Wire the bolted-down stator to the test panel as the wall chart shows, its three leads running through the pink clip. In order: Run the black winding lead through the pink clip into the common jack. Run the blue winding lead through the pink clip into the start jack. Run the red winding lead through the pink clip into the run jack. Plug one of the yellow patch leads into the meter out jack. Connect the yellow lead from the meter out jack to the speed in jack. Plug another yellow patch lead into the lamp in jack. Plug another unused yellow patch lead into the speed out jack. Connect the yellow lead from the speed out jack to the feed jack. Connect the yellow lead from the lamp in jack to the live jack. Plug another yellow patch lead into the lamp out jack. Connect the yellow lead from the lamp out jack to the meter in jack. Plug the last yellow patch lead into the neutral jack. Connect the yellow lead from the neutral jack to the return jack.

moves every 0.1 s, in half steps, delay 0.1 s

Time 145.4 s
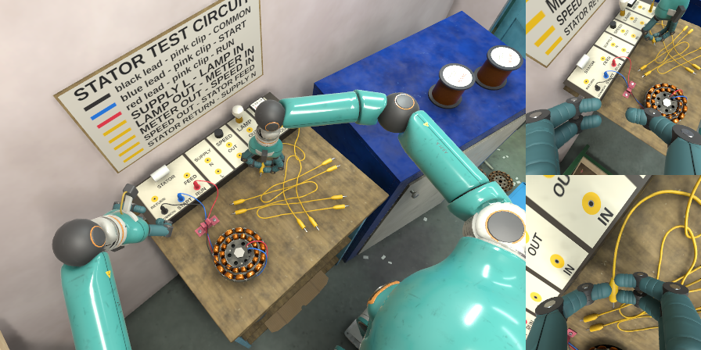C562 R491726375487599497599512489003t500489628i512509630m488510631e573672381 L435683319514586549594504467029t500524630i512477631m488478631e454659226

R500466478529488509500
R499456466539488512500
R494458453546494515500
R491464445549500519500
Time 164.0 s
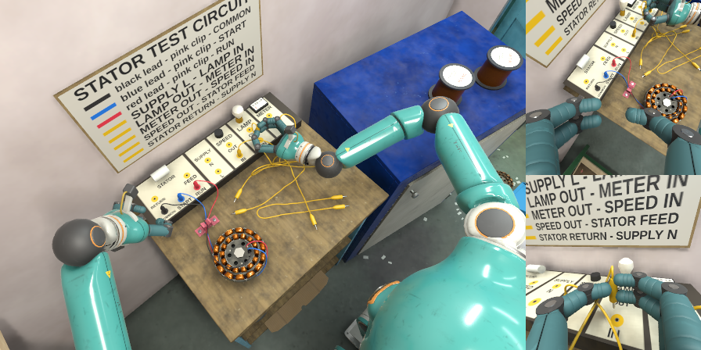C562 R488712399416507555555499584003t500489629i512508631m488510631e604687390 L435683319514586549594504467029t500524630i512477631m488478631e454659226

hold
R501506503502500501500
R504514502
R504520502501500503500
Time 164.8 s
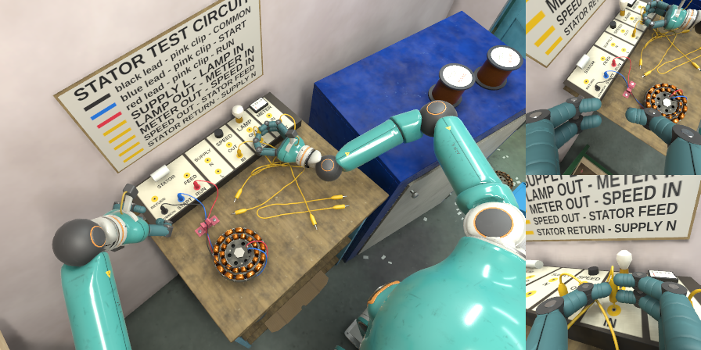C562 R488717400416505555555499584003t500489629i512508631m488510631e605690390 L435683319514586549594504467029t500524630i512477631m488478631e454659226

R500514500
hold
hold
hold
R502512501
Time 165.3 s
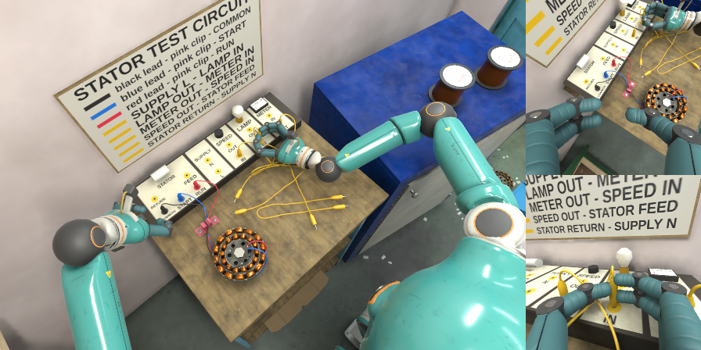C562 R488718400416505555555499584003t500489629i512508631m488510631e605691389 L435682319514586549594504467029t500524630i512477631m488478631e454659226

R502516501
R502522501
R502526501
R502534501
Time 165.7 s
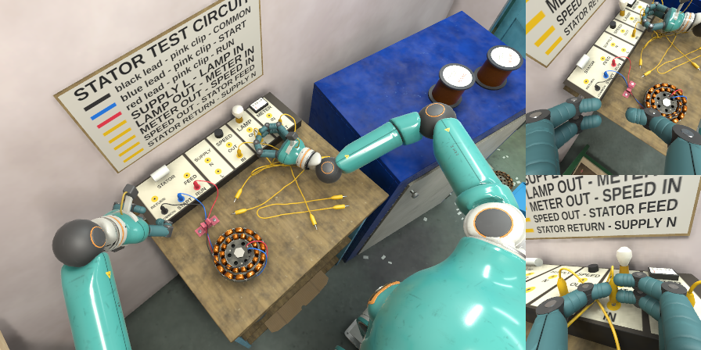C562 R489719399416504555555499584003t500489629i512508631m488510631e605692389 L435682319514586549594504467029t500524630i512477631m488478631e454659226

R502538501
R502536501
hold
R501516503
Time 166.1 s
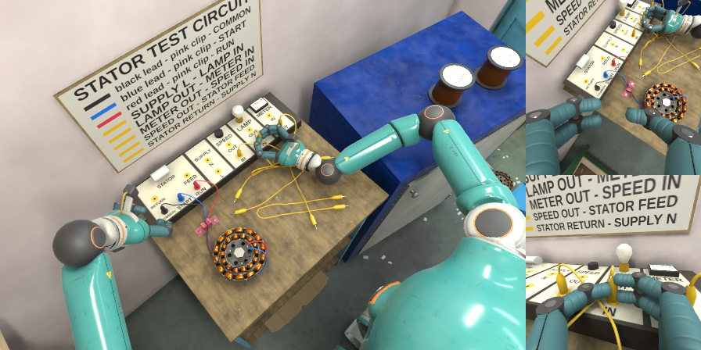C562 R489721399416503555555499584002t500489629i512508631m488510631e604694389 L435682319514586549594504467029t500524630i512477631m488478631e454659226

R501506503
R501502503
R501498503
hold
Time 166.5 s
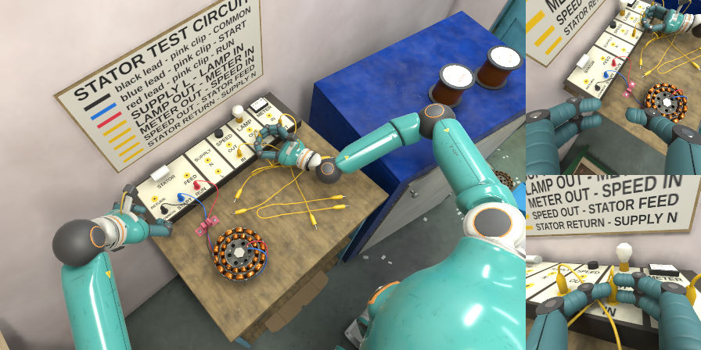C562 R489721399416505554555499584002t500489629i512508631m488510631e605693389 L435683319514586549594504467029t500524630i512477631m488478631e454659226

R499500502
R499502502
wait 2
Rt500517488i500486491m500485491
R502504501t500506495i500497495m500496496
Rt500493500i500510499m500508499
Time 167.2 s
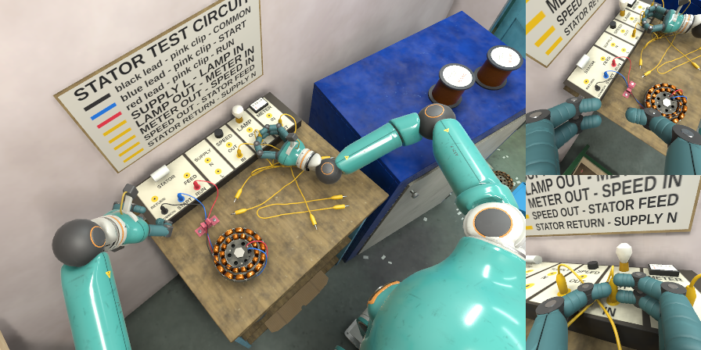C562 R489721399416505555555499584002t500489629i512508631m488510631e605693389 L435682319514586549594504467029t500524630i512477631m488478631e454659226

Rt500487502i500514500m500513500
R499502502t500485503i500515501m500514501
R500496500t500487501i500509501m500509501
R504488495t500492499i500503500
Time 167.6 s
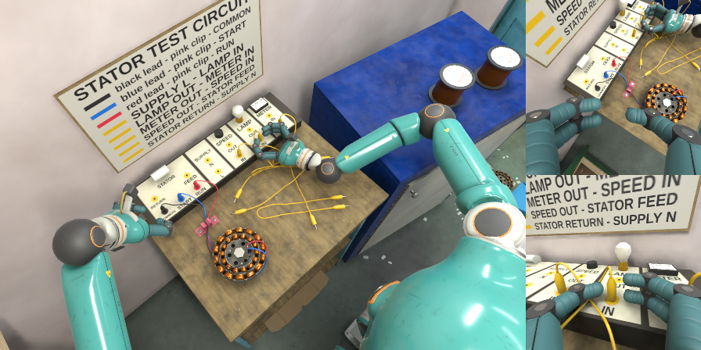C562 R489721400417505555555499584027t500477631i512521631m488522630e605693389 L435683319514586549594504467029t500524630i512477631m488478631e454659226

R511480492t500495498m500501500
R523472484t500498499m500499500
R535464477t500503500
R535456473492504498500t500505500
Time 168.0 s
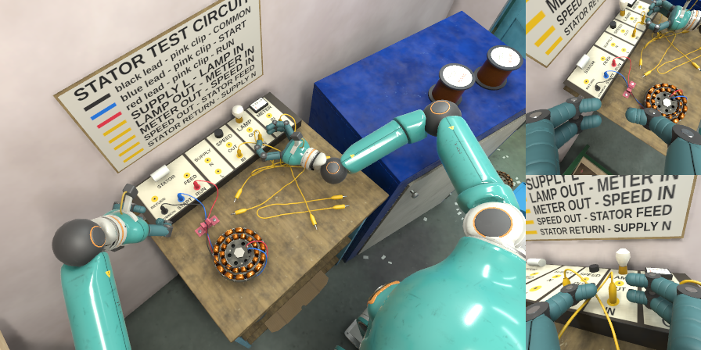C562 R493716397416505555555499584035t500471629i512523631m488523631e607690390 L435683319514586549594504467029t500524630i512477631m488478631e454659226

R528454474481510498500e505456504
R512460475469518494500e479448503
R496468476460524492500e453450500
R483474472453528491500
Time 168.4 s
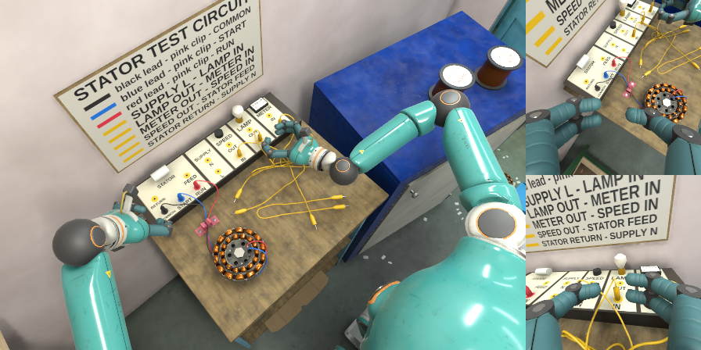C562 R497707392422517560563512577030t500476629i512523631m488523631e609681391 L435682319514586549594504467029t500524630i512477631m488478631e454659226

R476484466453528491500
R472486462453528491500
R467492458452528490500
R463494453451528492500
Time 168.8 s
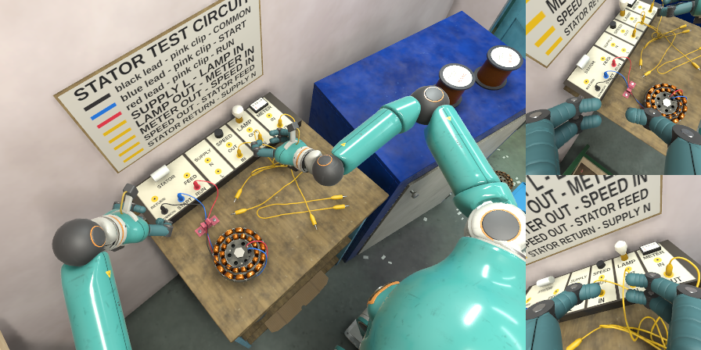C562 R492704384437544564578531554029t500476629i512523631m488523631e594676389 L435682319514586549594504467029t500524630i512477631m488478631e454659226

R462496451451528492500
R462496451452528490500
R462498451452528490500
R463504453451528492500
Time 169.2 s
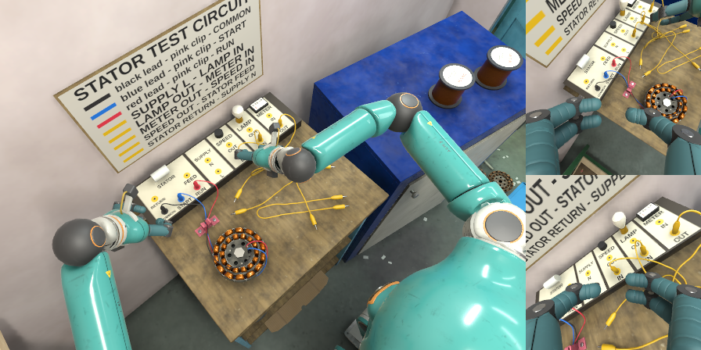C562 R484704373454570554588541523029t500476629i512523631m488523631e576674382 L435683319514586549594504467029t500524630i512477631m488478631e454659226

R465510457451528492500
R470520461451528492500
R472530467452528493500
R476546475452528493500
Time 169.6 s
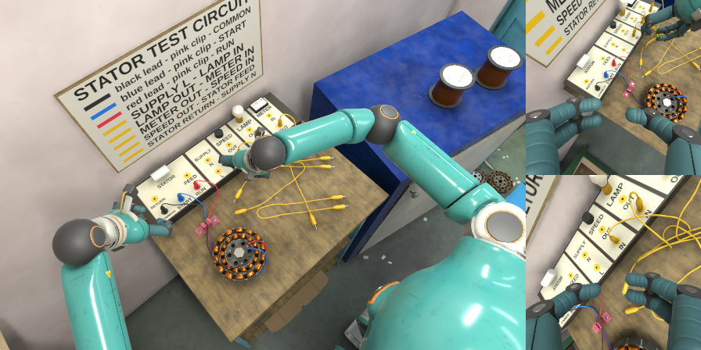C562 R477707364468589532592537489029t500476629i512523631m488523631e563675375 L435683319514586549594504467029t500524630i512477631m488478631e454659226

R482558482454526494500
R490564489462520495500
R495560493473516496500
R497546496484508497500
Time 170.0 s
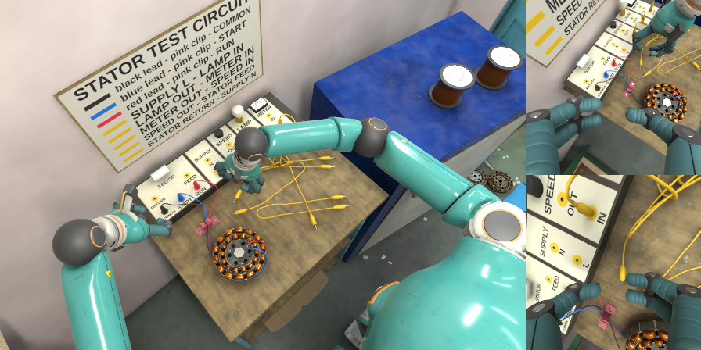C562 R474720360476597508589525463029t500476629i512523631m488523631e559683371 L435683319514586549594504467029t500524630i512477631m488478631e454659226

R500528500494504499500
R499514502
hold
R500500500
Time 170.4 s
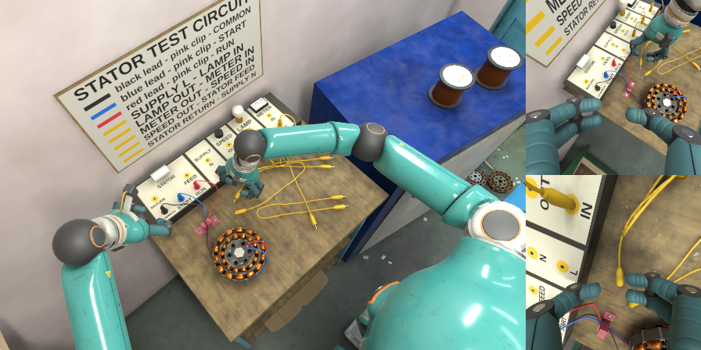C562 R474726359477597504588522459029t500476629i512523631m488523631e559687370 L435682319514586549594504467029t500524630i512477631m488478631e454659226

hold
Rt500495500i500505500m500505500
R506500496498500495500t500489503i500513505m500513505
R512502493497500488500t500486510i500517514m500517514
R516504485498500481500t500484515
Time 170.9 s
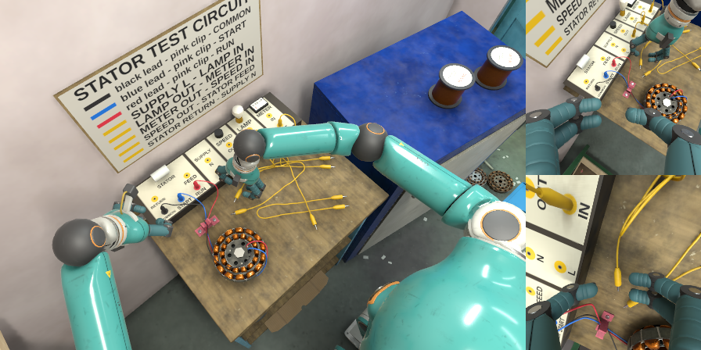C562 R475726359480598503589519458043t500469631i512530634m488530634e559687370 L435683319514586549594504467029t500524630i512477631m488478631e454659226

R519506483497500479500
R520508485497500479500t500494507i500505505m500505505
R517512488496502480500i500504503m500504503
R511516492497502488500
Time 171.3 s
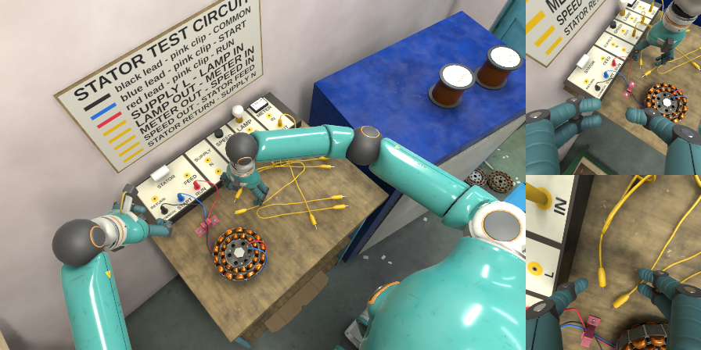C562 R479727355495600501591505458070t500456646i512543646m488543646e555686367 L435683319514586549594504467029t500524630i512477631m488478631e454659226

R506518496501500494500t500499499
R510512498t500499500
R514504498
R512500499
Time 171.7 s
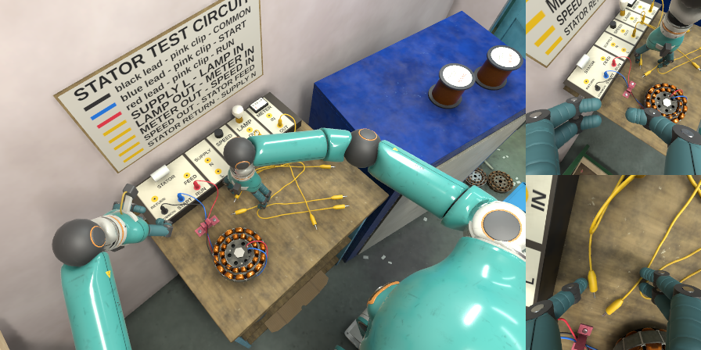C562 R482730355500600501591501458072t500455645i512545647m488544647e554687366 L435683319514586549594504467029t500524630i512477631m488478631e454659226

R506500501
R496500505
R488500507
R488500506
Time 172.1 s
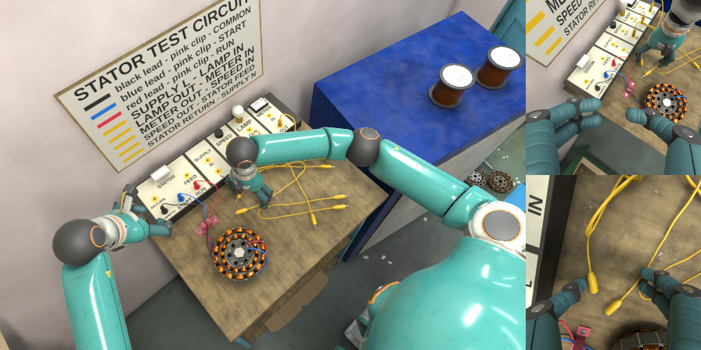C562 R482730355500600500591500458073t500454646i512545647m488544647e555687367 L435683319514586549594504467029t500524630i512477631m488478631e454659226

hold
hold
hold
R490488506500496509500t500506493i500492490m500492490
R482480509499494515500t500510488i500489485m500488485
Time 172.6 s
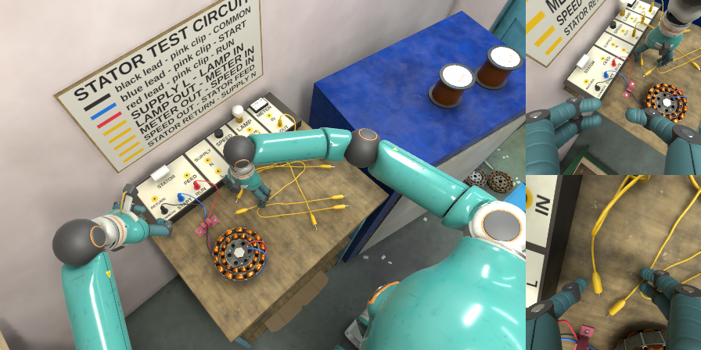C562 R481730356500600500591500458073t500454646i512545647m488545647e554687366 L435683319514586549594504467029t500524630i512477631m488478631e454659226

R487488509500496513500t500512485i500489485m500489485
R493500505500498509500t500510489i500490491m500490491
R496506503500498504500t500507494i500489497m500490497
R495508502500498504500i500490499m500489499
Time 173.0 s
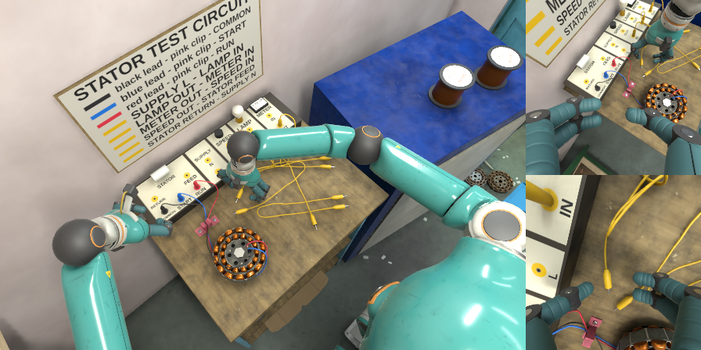C562 R478728357490600500591509461046t500468631i512531631m488531631e556686368 L435683319514586549594504467029t500524630i512477631m488478631e454659226

R495510502500498504500t500502500i500489500m500489500
R496510503500498504500t500505501i500495500m500495500
R496508503501498507500t500508500i500495500m500496500
R496508503501498507500t500505500
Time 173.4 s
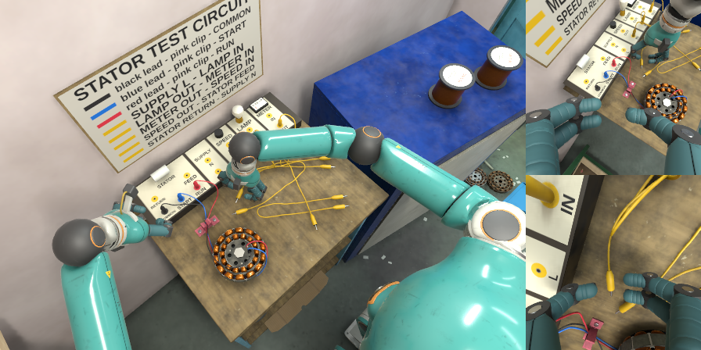C562 R477730358487599500592512462029t500472630i512519631m488519631e557688368 L435683319514586549594504467029t500524630i512477631m488478631e454659226

R496508503500498504500t500504500
R496508503500498504500t500504500
R496508503t500500499
R497510501499500502500t500503498i500497499m500496499
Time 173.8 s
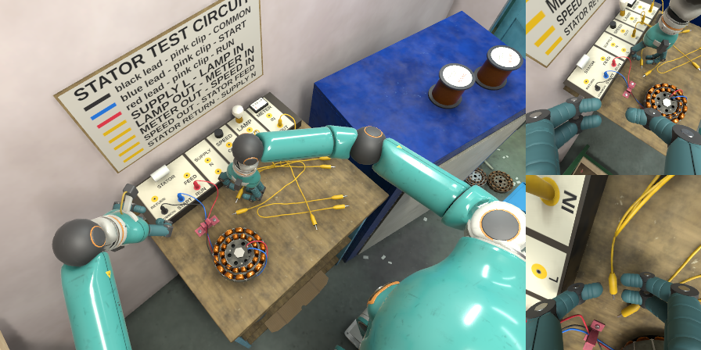C562 R476732359483598501592516464020t500480630i512517631m488517631e559690369 L435683319514586549594504467029t500524630i512477631m488478631e454659226

R497510501499500502500t500502500i500501500m500499500
R497508501t500504499i500497499m500497499
R497508501t500501501i500501500m500502500
R499508502
